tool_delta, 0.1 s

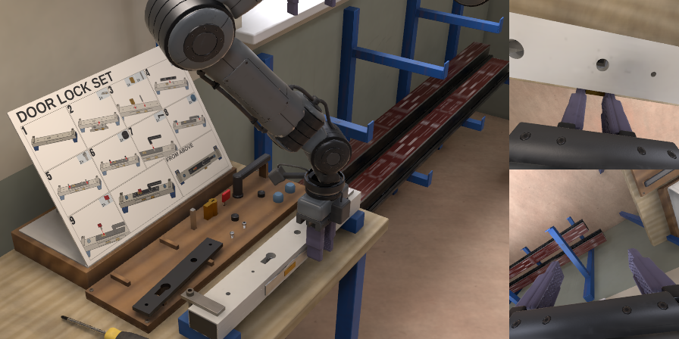R 124 494 1521, 0 100 0, -83 0 -55, 94. L 115 778 1011, 0 100 0, 59 0 81, 25. Base. Camera 1719, 0 52 86, 100 0 0

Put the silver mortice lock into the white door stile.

R500500500 L501499500500500500512 B500500500
